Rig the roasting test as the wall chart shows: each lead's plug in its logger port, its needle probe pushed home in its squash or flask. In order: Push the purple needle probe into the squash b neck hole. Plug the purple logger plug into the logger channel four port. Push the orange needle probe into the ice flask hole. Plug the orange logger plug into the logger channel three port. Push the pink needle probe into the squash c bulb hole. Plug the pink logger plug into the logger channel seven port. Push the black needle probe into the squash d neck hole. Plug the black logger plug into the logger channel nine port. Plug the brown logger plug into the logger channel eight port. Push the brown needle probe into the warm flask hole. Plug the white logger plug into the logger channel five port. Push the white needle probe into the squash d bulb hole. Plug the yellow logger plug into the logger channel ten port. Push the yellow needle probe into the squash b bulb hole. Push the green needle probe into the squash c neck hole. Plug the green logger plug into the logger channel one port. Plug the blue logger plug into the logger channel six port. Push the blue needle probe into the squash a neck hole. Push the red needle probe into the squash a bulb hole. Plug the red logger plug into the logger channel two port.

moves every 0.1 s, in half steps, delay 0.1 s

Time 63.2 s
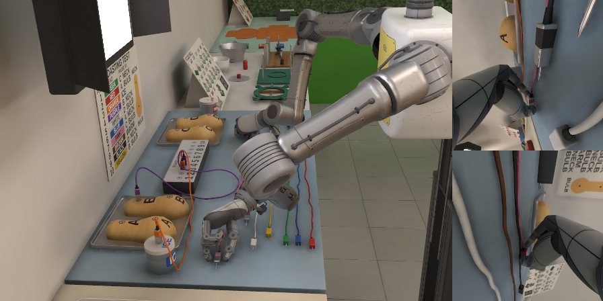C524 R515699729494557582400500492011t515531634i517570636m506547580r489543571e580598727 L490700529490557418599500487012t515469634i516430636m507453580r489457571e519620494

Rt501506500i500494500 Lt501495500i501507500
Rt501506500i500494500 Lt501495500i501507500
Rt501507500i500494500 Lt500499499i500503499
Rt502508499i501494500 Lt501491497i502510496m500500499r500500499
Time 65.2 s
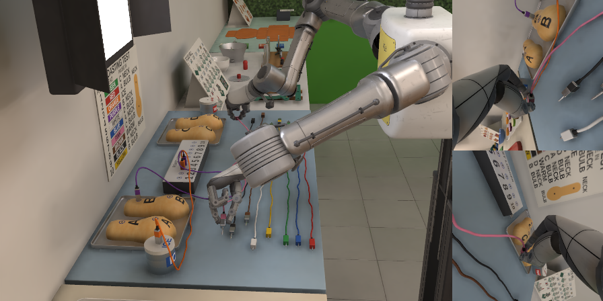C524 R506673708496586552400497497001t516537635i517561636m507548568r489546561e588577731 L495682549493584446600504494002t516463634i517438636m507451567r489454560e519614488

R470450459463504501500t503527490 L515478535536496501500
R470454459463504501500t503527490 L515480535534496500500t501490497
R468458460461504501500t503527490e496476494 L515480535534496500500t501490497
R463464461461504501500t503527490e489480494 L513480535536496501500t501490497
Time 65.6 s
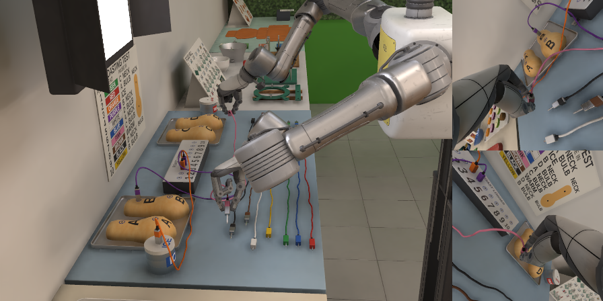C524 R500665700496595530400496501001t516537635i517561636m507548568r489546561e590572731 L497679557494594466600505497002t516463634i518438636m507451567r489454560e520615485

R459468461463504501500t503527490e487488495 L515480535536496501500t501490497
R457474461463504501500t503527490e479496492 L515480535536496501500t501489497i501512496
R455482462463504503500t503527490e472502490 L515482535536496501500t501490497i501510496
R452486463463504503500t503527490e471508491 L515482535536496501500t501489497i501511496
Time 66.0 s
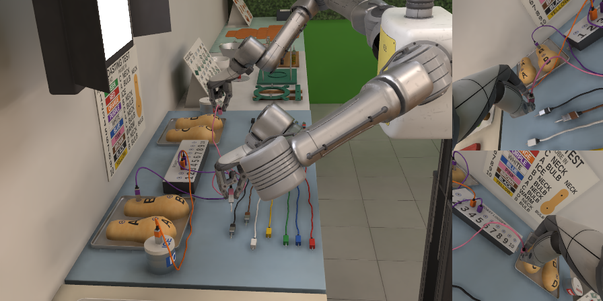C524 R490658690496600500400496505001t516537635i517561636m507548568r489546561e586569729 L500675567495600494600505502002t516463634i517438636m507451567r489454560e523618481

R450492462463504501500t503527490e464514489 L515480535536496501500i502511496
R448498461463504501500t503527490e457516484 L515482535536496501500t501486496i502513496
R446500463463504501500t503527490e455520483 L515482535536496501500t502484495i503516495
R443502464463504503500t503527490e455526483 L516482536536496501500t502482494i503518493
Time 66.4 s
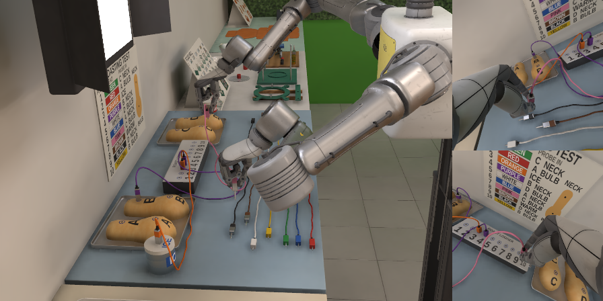C524 R480657682495597476400497509001t516537635i517561636m507548568r489546561e581571727 L503671575495598517600504506002t516463634i517438635m507451567r489454560e526622479

R443504464463504503500t503527490 L516482536536496501500t502485495i503516494
R447514465465504502500t503527490 L516486536536496501500t502483494i503518493
R458536469473504503500t503527490 L513484533533494502500t502480493i503520492
R472558477482502502500t503527490 L512486530532496501500t502478491i503522490e520532499
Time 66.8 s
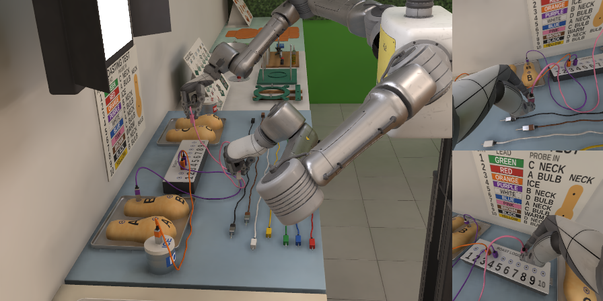C524 R466659673493586449401499512001t516537635i517561636m507548568r489546561e569578722 L506667585494590544599502510002t516462634i518438636m507452567r489454560e532631477

R487558489489502500500t503527490 L512490526525498501500t502478492e513524499
R495542496t503527490 L509492516517498500500t502478492
R503522499t503527490 Lt502482493i503519492
Rt503527490 L504498500504500501500t501488496i501512496
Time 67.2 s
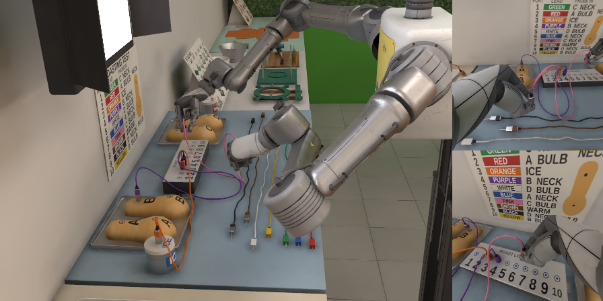C524 R463670671493582443401500513001t516537635i517561636m507548568r489546561e566587721 L508665590493582557599500513001t516462634i518438635m507452567r489454560e534634477

Rt503527490 Lt501491497i501509497
Rt503527490 Lt501490497
Rt503527490 Lt501490497
Rt503527490 L501498498t501490497
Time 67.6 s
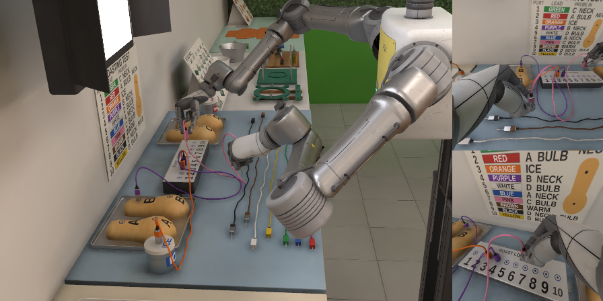C524 R463670671493582443401500513001t516537635i517561636m507548568r489546561e567587721 L508665590492582557599501512002t516463634i517438636m507452567r489454560e534635477

R503500497t503527490
Rt503527490
Rt503527490
Rt503527490
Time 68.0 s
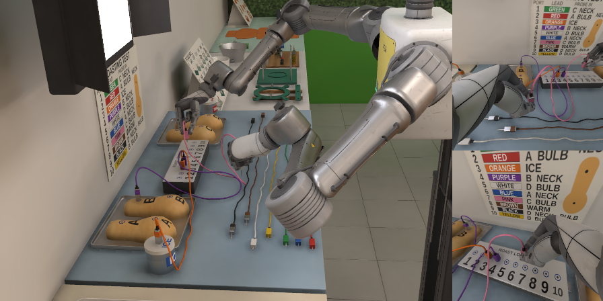C524 R463671671493582443401500513001t516537635i517561636m507548568r489546561e567588721 L508665590493582557599500512002t516463634i517438636m507452567r489454560e534635477

Rt503527490
Rt503527490
R503504497499500502500t503527490
R503514499t503527490
R502528501497500501500t503527490
R503538499497500503500t503527490
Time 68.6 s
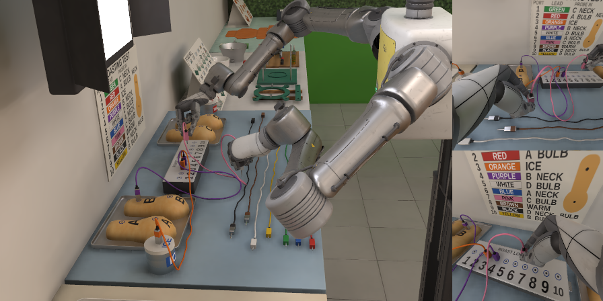C524 R463673671492582443401499513001t516537635i517561636m507548568r489546561e567590721 L508665590492582557599500512002t516463634i517438636m507452567r489454560e534635477

R505538498497500503500t503527490
R513526499t503527490
R514510497t503527490
Rt503527490
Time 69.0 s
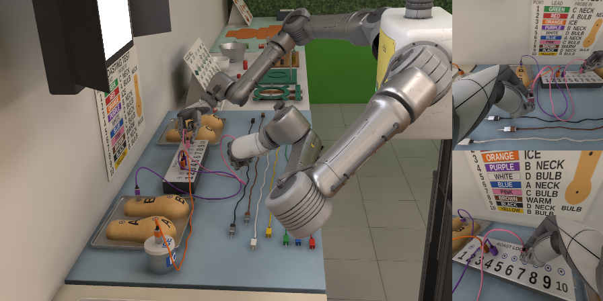C524 R464680671491581441401499513001t516537635i517561636m507548568r489546561e568598721 L508665590493582557599500512002t516463634i517438636m507452567r489454560e534635477

Rt503527490
R501498496t503527490
Rt503527490
Rt503527490
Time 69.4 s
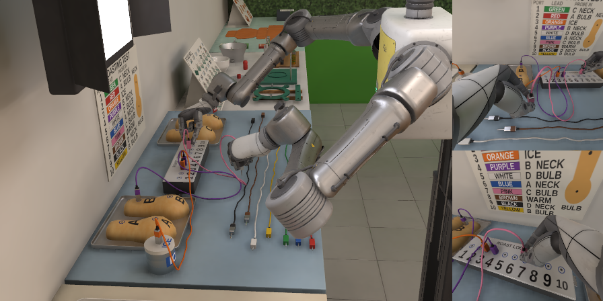C524 R465680671491581441401498513001t516537635i517561636m507548568r489546561e569599721 L508665590493582557599500512002t516463634i517438636m507452567r489454560e534635477

Rt504531488i506471487
R503502497502500501500t504534485i506468484
R503506497504500501500t504535485i506467483
R503510497t504534485i507467483
R503514499t504534485
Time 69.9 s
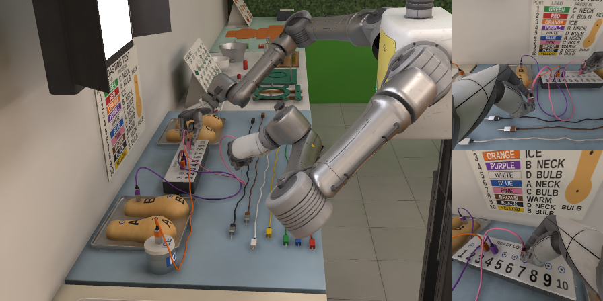C524 R465681671491581442401498513001t516537635i518561636m507548568r489546561e570600721 L508665590493582557599500512002t516463634i517438636m507452567r489454560e534635477

R503516499t504534485
R503520497t504534485
R503522497t504534485
R503522499t504534485
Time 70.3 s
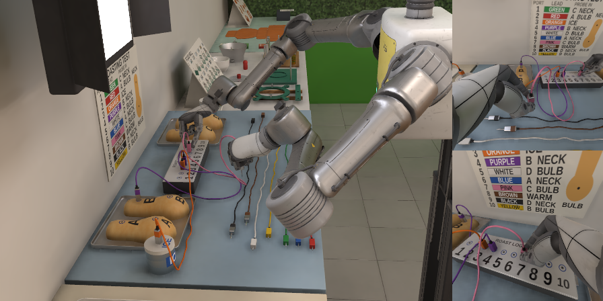C524 R465683671491581442401497513001t516537635i517561636m507548568r489546561e569603721 L508665590492582557599501512002t516463634i517438636m507452567r489454560e534635477

R503520499t504534485
Rt504534485
R503508497t504534485
R503504499t504534485
R503504499t504534485
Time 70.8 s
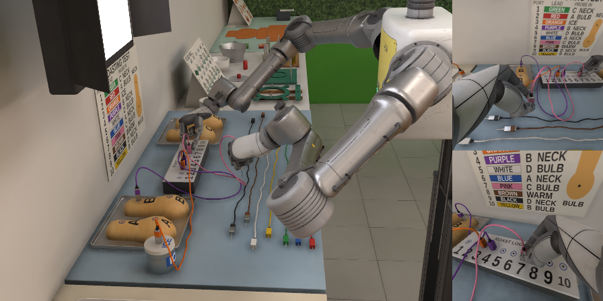C524 R465685671490581442401497513001t516537635i517561636m507548568r489546561e569604721 L508665590492582557599500512002t516463634i517438636m507452567r489454560e534635477

Rt504535485
Rt504535485
Rt504535485
R503504497t503527490i505474489
R503502497t501509497i502491497
Rt500499500i500501500
R503500499
hold
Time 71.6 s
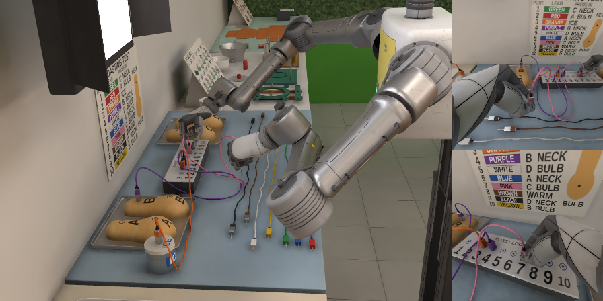C524 R465685671491581443401497513003t516536635i518562636m507548568r489546561e570604721 L508665590492582557599500512002t516463634i517438636m507452567r489454560e534635477

R503496497t500499500i500500499
R503492499t500498499i500502499
R503482503t499495499i499507499m500499503r500499503
R505466510t499494499i499510499m500497505r500499506
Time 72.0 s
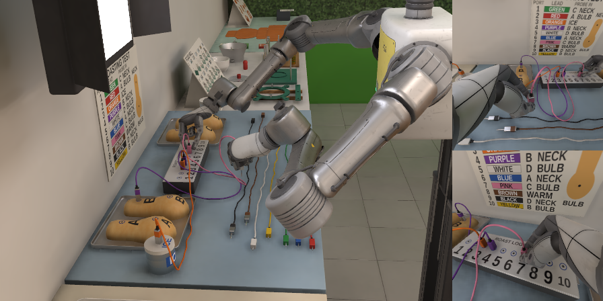C524 R465684671491581443401498513006t516534635i517564636m507548568r489546561e570602721 L508665590493582557599500512002t516463634i517438636m507452567r489454560e534635477

R508446520t499497500i499506500m500499507r500499506
R511434523503500499500r500499506
R523438513511500498500t500501500i500499500m499500503r500499505
R537452499523500496500m499500502
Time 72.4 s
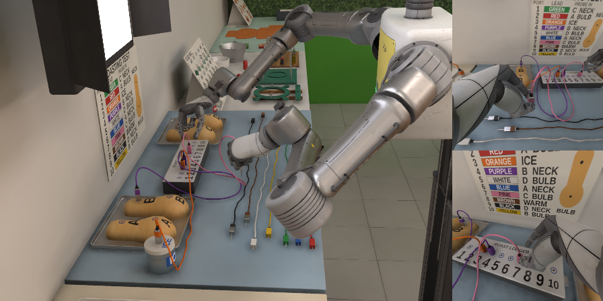C524 R466675675491582443401498513014t515529634i516572635m507547575r489544568e571593723 L508665590493582557599500512002t516463634i517438636m507452567r489454560e534635477

R549476484532500495500i500499500m500501504
R551492472536500494500m500500502 Lt501491497i502511496
R549502467536500494500m500500502
R549504467536498494500m500500502
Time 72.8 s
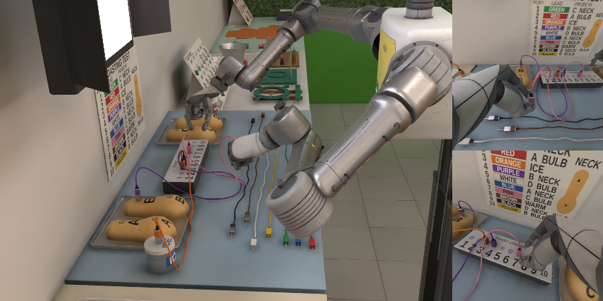C524 R475669674493592461401498513013t515530634i516571635m507547578r489544571e577589727 L508665590493582557599500512002t516463634i517438636m507452567r489454560e534635477

R549504467536498494500e481492493
R551504466536500494500e474494488
R551506466536500494500e471498485
R551506468536500494500
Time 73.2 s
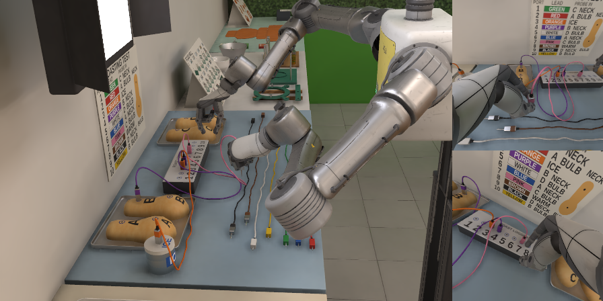C524 R485671669497599486401498513013t515530634i516571635m507547580r489544571e576588726 L508665590493582557599500512003t516464634i518438635m507452567r489454560e534635477

R551508468536500494500
R551510468539500493500
R549508465539500493500
R549508465537500492500
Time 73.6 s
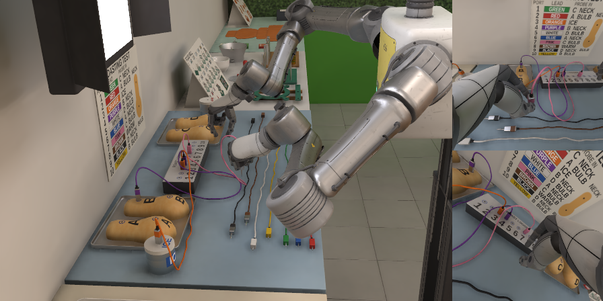C524 R496672663500599516401498513013t515530634i516571635m507547580r489544571e566591721 L508665590492582557599500512003t516464634i518438635m507452567r489454560e534635477

R551510468537500492500e438520454
R551510468539500493500e434520448
R551510468539500493500e434528441
R551510468539500493500e436530438
